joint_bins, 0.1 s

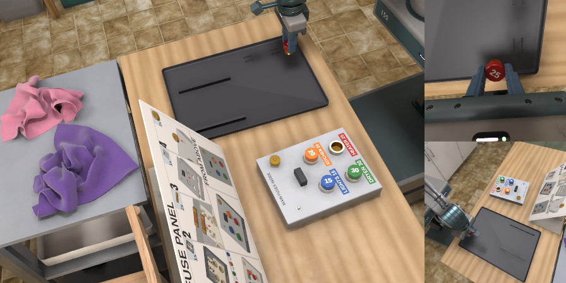R joints -8 26 -16 120 12 36 -11, 486 -45 71, 0 0 -100, -10 -100 0, 30. Torso joints 480. Camera 906 787 999, -11 -55 -83, -93 34 -11

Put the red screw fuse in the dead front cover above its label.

129 123 133 127 123 133 115 47 128
